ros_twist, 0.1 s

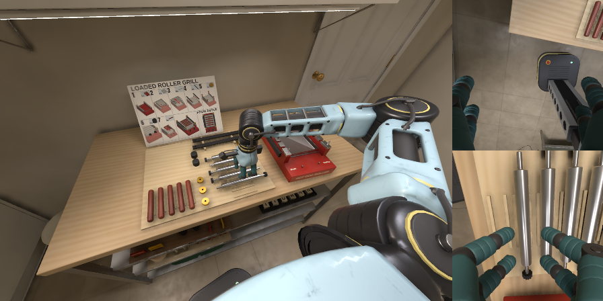R 398 -260 94, 7 -3 -100, 97 -22 7, 28, tips 19 -22 131, 19 22 131, -19 22 131, -19 -22 131. L 349 340 387, 0 0 -100, 0 -100 0, 112, tips 19 66 131, 19 -66 131, -19 -66 131, -19 66 131. Base. Head -28 46. Camera 123 -38 558, 61 -33 -72, -48 -88 0

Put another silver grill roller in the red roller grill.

right_twist: {linear: {x: 0.000, y: 0.000, z: 0.000}, angular: {x: 0.00, y: 0.00, z: 0.00}}
right_gripper: {position: 0.027}
right_thumb: {thumb_x: 0.000, thumb_y: 0.000, thumb_z: 0.000}
right_index: {index_x: 0.000, index_y: 0.000, index_z: 0.000}
right_middle: {middle_x: 0.000, middle_y: 0.000, middle_z: 0.000}
right_ring: {ring_x: 0.000, ring_y: 0.000, ring_z: 0.000}
left_twist: {linear: {x: 0.000, y: 0.000, z: 0.000}, angular: {x: 0.00, y: 0.00, z: 0.00}}
left_gripper: {position: 0.112}
left_thumb: {thumb_x: 0.000, thumb_y: 0.000, thumb_z: 0.000}
left_index: {index_x: 0.000, index_y: 0.000, index_z: 0.000}
left_middle: {middle_x: 0.000, middle_y: 0.000, middle_z: 0.000}
left_ring: {ring_x: 0.000, ring_y: 0.000, ring_z: 0.000}
cmd_vel: {linear: {x: 0.000, y: 0.000}, angular: {z: 0.00}}
head: {pan: 0.00, tilt: 0.00}
